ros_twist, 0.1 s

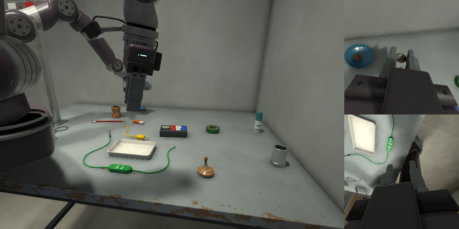R 256 -300 230, -7 19 -98, -53 -84 -13, 34. L 694 132 161, 83 -8 -55, 6 -97 22, 24. Base. Camera 14 -616 330, 73 61 -31, 64 -77 0

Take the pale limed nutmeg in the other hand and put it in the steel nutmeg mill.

right_twist: {linear: {x: 0.107, y: 0.116, z: 0.001}, angular: {x: 0.18, y: 0.11, z: -0.51}}
right_gripper: {position: 0.034}
left_twist: {linear: {x: -0.095, y: -0.116, z: 0.036}, angular: {x: -0.65, y: -0.24, z: 0.16}}
left_gripper: {position: 0.013}
cmd_vel: {linear: {x: 0.000, y: 0.000}, angular: {z: 0.00}}
